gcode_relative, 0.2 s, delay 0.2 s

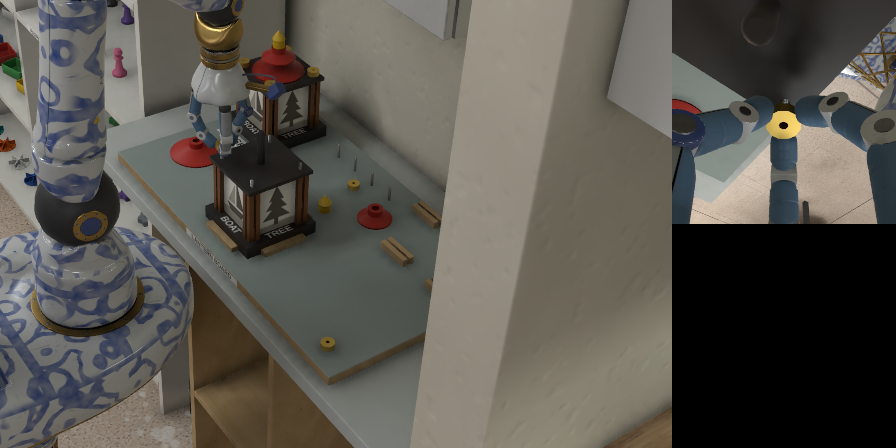R 360 125 173, 2 1 -100, -99 -13 -2, 16, tips 0 -16 146, 14 8 146, -14 8 146. Base. Camera -397 -1144 1173, 49 62 -62, 81 -58 5

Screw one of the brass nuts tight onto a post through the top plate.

G91 G1 X0.5 Y0.0 Z-4.6 A-1.0 B-1.0 C0.0 S1.3
